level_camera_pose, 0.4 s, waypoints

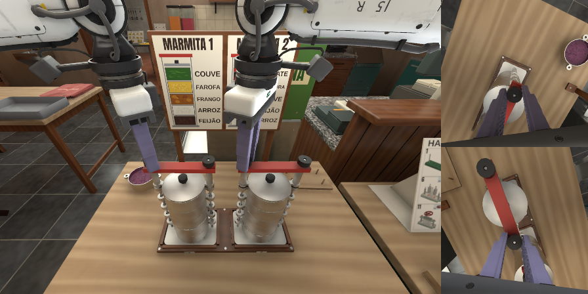R 55 247 277, 0 100 0, -48 0 -88, 27. L -153 248 276, 0 100 0, -54 0 84, 28. Base. Head 0 37. Camera 547, 0 61 80, 100 0 0
R514562319500600500452500412027 L462562319500600500446500584028 B500500500 E500500

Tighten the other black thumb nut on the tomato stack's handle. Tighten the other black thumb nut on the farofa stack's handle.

R514562319500600500400500491012 L462562319500600500541500591011
